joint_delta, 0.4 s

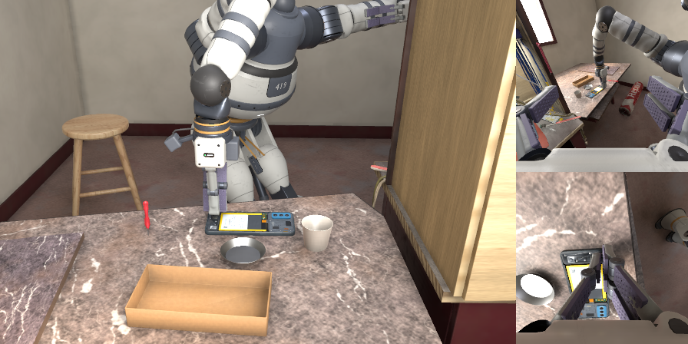R joints 156 5 -48 106 50 -45 -121, 349 -460 26, 0 0 -100, -67 75 0, 1. L joints 141 73 78 120 0 -48 94, 348 88 327, -5 -100 -7, -99 6 -16, 120. Torso joints 344. Camera 972 -960 461, -65 64 -42, 70 71 1

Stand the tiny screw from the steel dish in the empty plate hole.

R499502502500502503499499
